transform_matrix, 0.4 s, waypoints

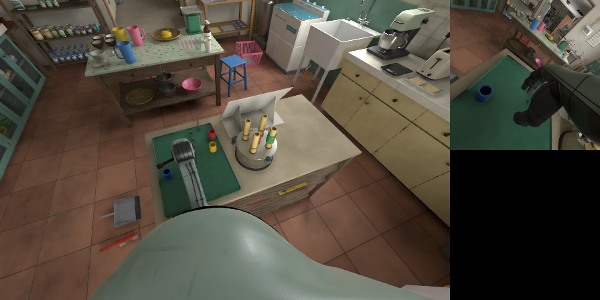R 598 127 938, 5 2 -100, 98 21 5, 62, tips 19 16 149, 31 97 150, 8 97 150, -13 49 80. Base. Head -9 54. Camera 102 -12 1653, 58 -10 -81, -16 -99 0
matrix: -0.209 0.976 0.052 0.598 0.978 0.209 0.016 0.127 0.005 0.054 -0.999 0.938; gripper: 0.062; thumb: 0.019 0.016 0.149; index: 0.031 0.097 0.150; middle: 0.008 0.097 0.150; ring: -0.013 0.049 0.080
base: 0.000 0.000 0.000
head: -0.164 0.942

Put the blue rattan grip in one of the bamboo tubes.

matrix: -0.369 0.927 0.063 0.592 0.929 0.368 0.026 0.227 0.001 0.068 -0.998 0.874
head: -0.162 0.942
